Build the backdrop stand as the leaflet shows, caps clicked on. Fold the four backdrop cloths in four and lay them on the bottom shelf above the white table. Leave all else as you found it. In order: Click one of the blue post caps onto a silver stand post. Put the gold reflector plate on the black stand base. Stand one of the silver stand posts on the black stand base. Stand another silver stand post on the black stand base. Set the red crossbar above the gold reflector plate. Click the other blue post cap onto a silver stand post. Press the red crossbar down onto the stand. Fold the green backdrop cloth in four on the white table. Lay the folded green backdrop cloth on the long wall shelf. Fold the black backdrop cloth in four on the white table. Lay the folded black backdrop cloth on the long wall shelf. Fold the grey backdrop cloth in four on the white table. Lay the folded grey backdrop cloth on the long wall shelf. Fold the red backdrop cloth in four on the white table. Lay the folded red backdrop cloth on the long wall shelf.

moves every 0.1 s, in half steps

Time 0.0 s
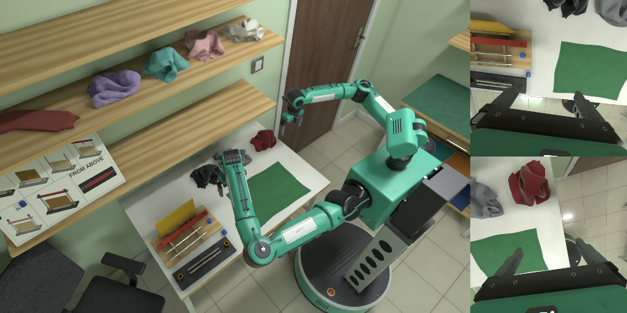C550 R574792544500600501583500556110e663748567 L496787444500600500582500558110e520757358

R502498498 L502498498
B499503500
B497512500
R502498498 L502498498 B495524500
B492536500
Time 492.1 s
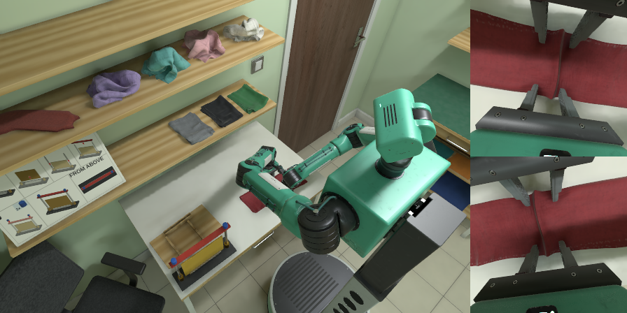C550 R558846475485597521583500556043e645763503 L546848492511598485417500444043e514739429

R500502500500500500490 L499504496498500500490
hold
hold
L499504496500500502500
hold
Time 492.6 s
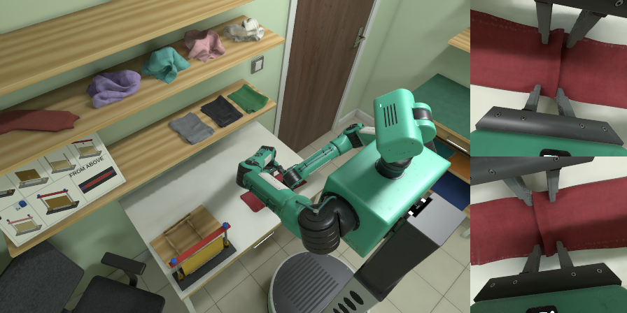C550 R558846475485597521583500556033e645763503 L546848492511598485417500444033e514740429

hold
R500500498500500500490 L499504496500500500490
hold
hold
L499504496498500502497
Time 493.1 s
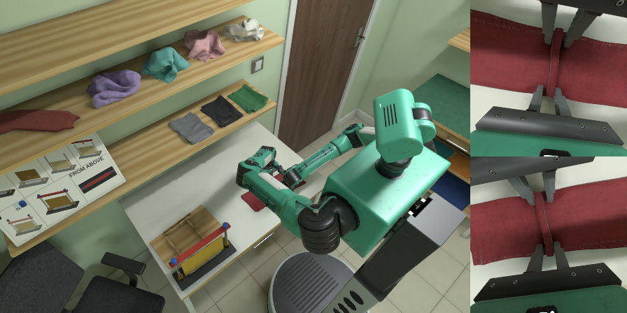C550 R558846475485597521583500557023e645763503 L546848492511598485417501444023e514740429

hold
hold
R500502500500500500490 L499504496500500500490
hold
R500500498500500500497
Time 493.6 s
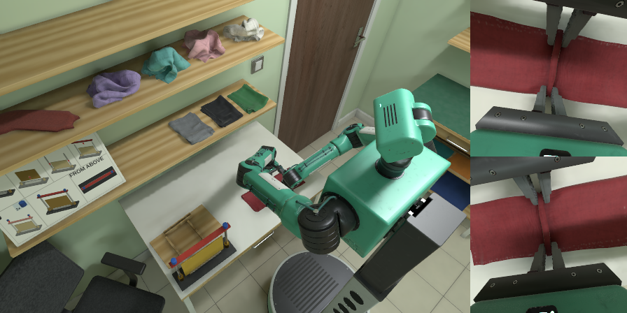C550 R558846475485597521582500557014e645763503 L547848492511598485417500444011e514740429

hold
R500502498500500500494 L499504496500500500494
R500502498500500500494 L499504496500500500494
R500500498500500500495
R500502498500500500495
hold
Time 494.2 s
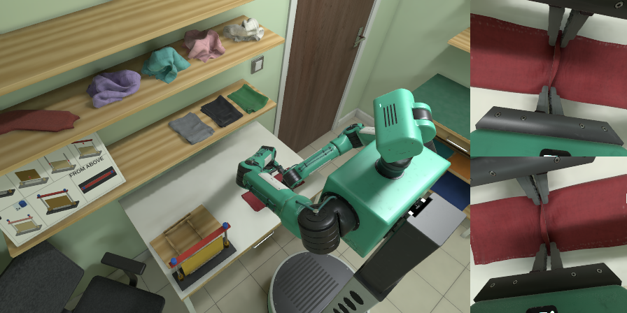C550 R558846476485597521583500556009e645763503 L547848492511598485417501444004e514740429

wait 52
R502492498 L498494498
R502480498 L499484496
R500466498 L498468498e487476506
R499456496 L498458498
R498452498 L500452498
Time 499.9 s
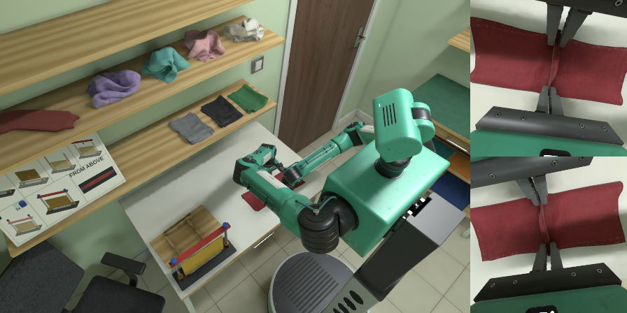C550 R558840476485597521583501556008e646762504 L546842492511598485417500444004e511735430

R500452498e497480516 L501452496
R501450496e497478518 L501450496
R501448496e497480516 L499448494
R501442496e497480514 L501442494
R501436494e497478516 L501436492
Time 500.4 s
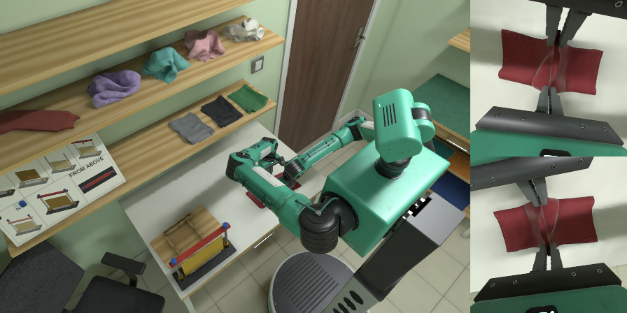C550 R558827475485597521583501556008e646757508 L546829492511598485417500444004e504726429

R502430490e495476515 L502432490
R504428489e493476515 L502428488498498500500
R504426491e491476515 L504426489
R504428491e489476514 L504428489
R502426490 L504426489
